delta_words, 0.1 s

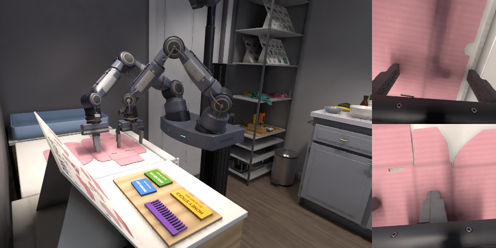R -383 404 953, 16 97 -21, -79 0 -61, 0. L -260 407 1054, -3 100 -2, 74 3 67, 110. Base. Camera 1271, 1 27 96, 100 -5 0

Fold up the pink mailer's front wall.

R down 6 away 1 tipaway 0 L left 7 down 2 near 5 tipaway 0 B500500500
